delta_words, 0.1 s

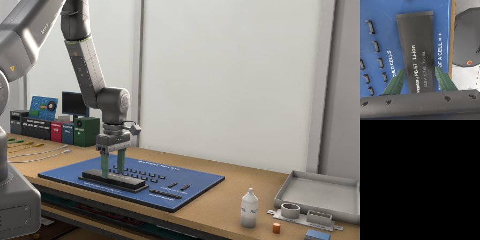R -193 318 1065, 0 100 0, -49 0 -87, 63. Base. Camera 368, 1 14 99, 100 -5 0

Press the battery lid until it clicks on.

R down 8 close 18 B500500500
